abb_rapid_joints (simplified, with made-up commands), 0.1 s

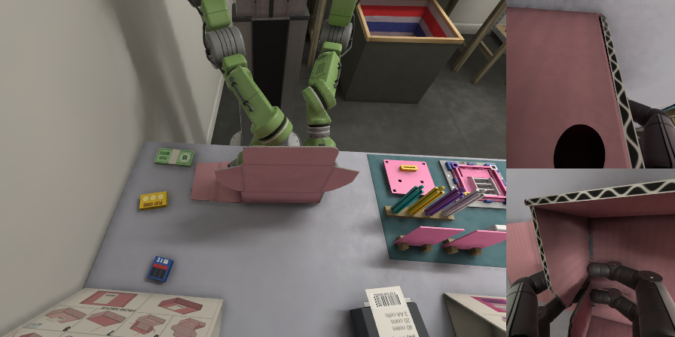R joints -21 1 34 57 122 122 71, 482 -111 4, 0 -29 -96, 6 96 -29, 0, tips 18 -12 131, 18 4 129, -18 6 129, -18 -9 132. L joints -20 -10 3 103 143 71 93, 516 109 23, 64 4 -77, 0 100 6, 7, tips 18 9 126, 18 -15 127, -18 -14 126, -18 8 127. Torso joints 746. Base. Camera 864 -86 661, -55 1 -84, 3 100 -1
T_ROB_R: MoveAbsJ [-21.4,0.6,34.4,57.3,122.4,121.7,71.2], v10, fine, tool0;
T_ROB_R: g_MoveTo 0.0;
T_ROB_R: Set_thumb [18.4,-11.7,130.8];
T_ROB_R: Set_index [18.4,3.9,128.8];
T_ROB_R: Set_middle [-18.4,6.1,128.8];
T_ROB_R: Set_ring [-18.4,-9.3,131.9];
T_ROB_L: MoveAbsJ [-19.9,-9.6,3.3,102.9,143.0,71.2,92.8], v10, fine, tool0;
T_ROB_L: g_MoveTo 7.4;
T_ROB_L: Set_thumb [18.2,8.6,125.5];
T_ROB_L: Set_index [18.4,-14.9,126.5];
T_ROB_L: Set_middle [-18.4,-13.7,125.8];
T_ROB_L: Set_ring [-18.4,8.1,127.0];
Set_torso [745.9];
Set_base [0.0,0.0,0.0];

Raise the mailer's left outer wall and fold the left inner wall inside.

T_ROB_R: MoveAbsJ [-21.9,1.8,32.8,55.4,121.7,121.0,72.1], v100, fine, tool0;
T_ROB_R: Set_thumb [18.4,-1.7,124.6];
T_ROB_R: Set_index [18.4,-8.4,120.7];
T_ROB_R: Set_middle [-18.4,-7.3,120.8];
T_ROB_R: Set_ring [-18.4,8.2,121.0];
T_ROB_L: MoveAbsJ [-20.4,-8.5,1.7,99.8,143.3,67.9,95.5], v200, fine, tool0;
T_ROB_L: g_MoveTo 6.1;
T_ROB_L: Set_thumb [18.1,6.8,125.2];
T_ROB_L: Set_index [18.4,-14.9,126.0];
T_ROB_L: Set_middle [-18.4,-7.2,123.3];
T_ROB_L: Set_ring [-18.4,-3.3,121.1];
Set_torso [743.9];
Set_base [-0.1,-0.1,0.0];
